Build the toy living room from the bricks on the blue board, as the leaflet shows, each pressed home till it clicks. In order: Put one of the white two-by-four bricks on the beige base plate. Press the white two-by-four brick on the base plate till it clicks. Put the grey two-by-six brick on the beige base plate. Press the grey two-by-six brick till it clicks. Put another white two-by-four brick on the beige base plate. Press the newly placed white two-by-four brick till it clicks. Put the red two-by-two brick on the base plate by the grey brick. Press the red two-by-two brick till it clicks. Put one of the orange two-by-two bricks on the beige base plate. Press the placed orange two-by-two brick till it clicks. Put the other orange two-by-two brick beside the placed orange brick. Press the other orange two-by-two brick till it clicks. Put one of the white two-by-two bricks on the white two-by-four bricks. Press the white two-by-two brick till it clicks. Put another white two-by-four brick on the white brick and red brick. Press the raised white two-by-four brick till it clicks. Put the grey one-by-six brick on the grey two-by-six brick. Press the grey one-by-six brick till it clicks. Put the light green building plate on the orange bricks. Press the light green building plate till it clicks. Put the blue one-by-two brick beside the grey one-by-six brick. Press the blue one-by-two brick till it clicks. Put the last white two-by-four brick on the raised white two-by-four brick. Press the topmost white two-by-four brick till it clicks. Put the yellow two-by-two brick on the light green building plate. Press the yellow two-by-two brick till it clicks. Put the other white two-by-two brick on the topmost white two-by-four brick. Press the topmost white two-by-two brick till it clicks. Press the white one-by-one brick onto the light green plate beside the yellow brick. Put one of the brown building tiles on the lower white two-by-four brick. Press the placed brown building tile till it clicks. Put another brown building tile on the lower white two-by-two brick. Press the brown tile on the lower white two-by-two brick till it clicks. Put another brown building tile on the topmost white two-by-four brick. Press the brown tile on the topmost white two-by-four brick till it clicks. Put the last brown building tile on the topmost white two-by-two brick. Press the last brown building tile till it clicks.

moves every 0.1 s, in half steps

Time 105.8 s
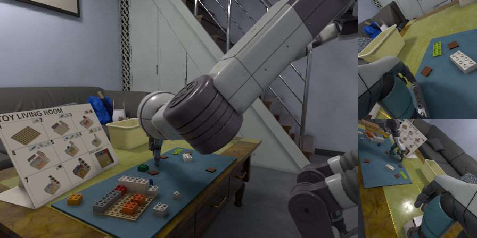C509 R594522584500600500402500481050t522523653i530593655m506593654e720423569 L475580493500600502519502402060t521497654i522386655m509446586e509514358

L494446479500504500500
L489452466500506500500m500500496
L484460452500508500500
L476468435499512498500
L469474416499514498500t501490500m500499498e484446432
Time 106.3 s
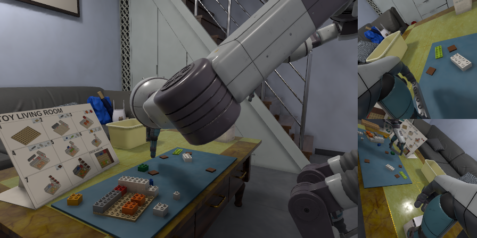C509 R594522584500600500402500481050t522523653i530593655m506593654e720423569 L472568483499600501513502401060t521497654i522386655m509446581e506506348

L462482398499516498500e487440420
L460488385499520498500
L458496379499522498500
L457498377500520497500
L457500377500520497500
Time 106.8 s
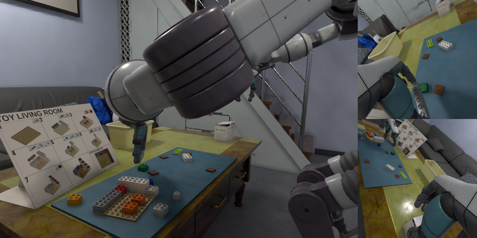C509 R594522584500600500402500481050t522523653i530593655m506593654e720423569 L462565455499600501496501400061t522497653i522386655m509445579e505492327

L457500377499520498500
L457500377499520498500
L458502379499520498500
L460506387499520498500e508464461
L464510399499518498500e505470471
